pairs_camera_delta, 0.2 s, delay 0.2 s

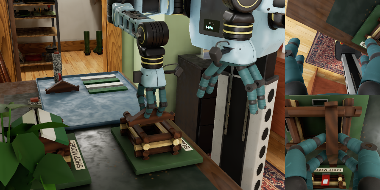R 25 46 991, -1 93 36, 34 34 -88, 14, tips 19 -15 130, 19 14 130, -19 15 130, -19 -15 130. L 194 6 770, -1 94 35, -72 -25 64, 112, tips 19 66 131, 19 -66 131, -19 -66 131, -19 66 131. Base. Camera 527, 1 -94 -35

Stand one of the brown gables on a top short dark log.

R: position x=+23 y=+18 z=-26 rotation rx=-0.8 ry=+0.0 rz=-0.1 grip=-13 thumb thumb_x=+0 thumb_y=+16 thumb_z=-7 index index_x=+0 index_y=-24 index_z=-12 middle middle_x=+0 middle_y=-24 middle_z=-12 ring ring_x=+0 ring_y=+25 ring_z=-13 | L: position x=+0 y=+0 z=+0 rotation rx=+0.0 ry=+0.0 rz=+0.0 | base forward=+0 left=+0 turn_left=+0.0
